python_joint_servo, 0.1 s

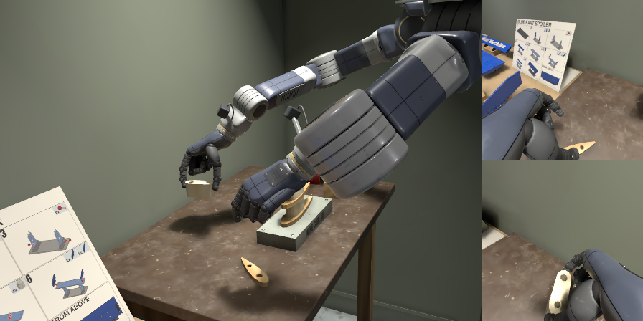R joints 32 69 -97 81 40 -46 80, 604 -56 130, 5 37 -93, 99 -11 1, 46, tips 15 4 124, 15 87 125, 7 44 66, -10 40 59, -20 39 54. L joints 53 70 -124 126 6 -80 143, 423 135 147, 32 -39 -86, -78 -63 0, 37, tips 15 -11 124, 15 -82 125, 7 -43 74, -10 -40 66, -21 -39 60. Torso joints 648. Base. Camera 242 918 509, 24 -92 -30, -97 -23 -6
right.servo_j([0.565, 1.204, -1.696, 1.409, 0.706, -0.805, 1.388])
right.gripper.move(0.046)
right.move_thumb(0.015, 0.004, 0.124)
right.move_index(0.015, 0.087, 0.125)
right.move_middle(0.007, 0.044, 0.066)
right.move_ring(-0.010, 0.040, 0.059)
right.move_little(-0.020, 0.039, 0.054)
left.servo_j([0.924, 1.228, -2.165, 2.192, 0.101, -1.391, 2.496])
left.gripper.move(0.037)
left.move_thumb(0.015, -0.011, 0.124)
left.move_index(0.015, -0.082, 0.125)
left.move_middle(0.007, -0.043, 0.074)
left.move_ring(-0.010, -0.040, 0.066)
left.move_little(-0.021, -0.039, 0.060)
torso.move(0.648)
base.move(0.000, 0.000, 0.000)

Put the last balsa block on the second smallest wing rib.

right.servo_j([0.733, 1.329, -1.768, 1.564, 1.097, -0.660, 0.928])
right.gripper.move(0.031)
right.move_thumb(0.016, 0.023, 0.124)
right.move_index(0.016, 0.068, 0.124)
right.move_middle(0.007, 0.044, 0.067)
right.move_ring(-0.010, 0.040, 0.060)
left.servo_j([0.924, 1.227, -2.166, 2.189, 0.100, -1.391, 2.496])
left.move_thumb(0.014, -0.011, 0.124)
left.move_index(0.015, -0.083, 0.125)
